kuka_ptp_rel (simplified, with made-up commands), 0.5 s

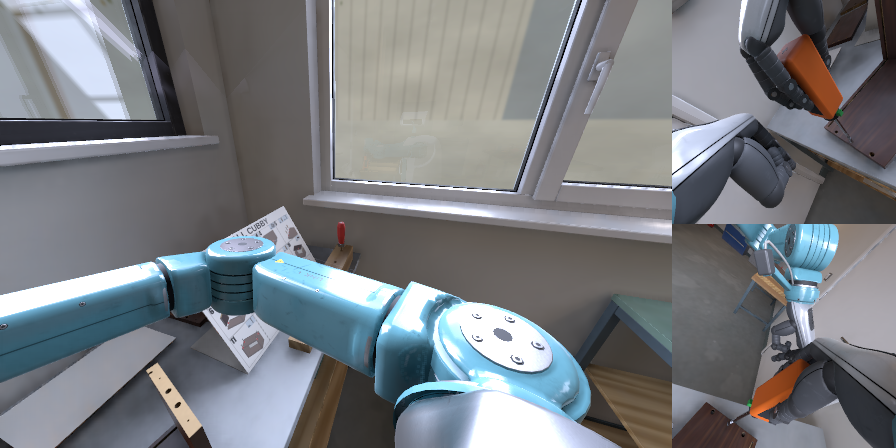R joints 98 8 -79 88 89 -59 -3, 470 130 986, 1 8 -100, 14 99 8, 36, tips 4 18 126, 22 66 129, 3 71 132. L joints 71 64 -56 132 58 -78 48, 470 230 939, 0 0 -100, -97 26 0, 0, tips 21 -44 80, 18 -46 124, 6 -43 74. Torso joints 235. Base. Head -62 24. Camera 141 -81 1323, 43 -80 -41, -88 -48 0

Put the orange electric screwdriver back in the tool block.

R: PTP_REL {A1 1.20, A2 0.14, A3 1.50, A4 0.59, A5 0.93, A6 -0.87, A7 0.27}
R: GRIP(21.1)
L: PTP_REL {A1 0.03, A2 0.09, A3 0.05, A4 0.33, A5 -0.02, A6 -0.13, A7 0.21}
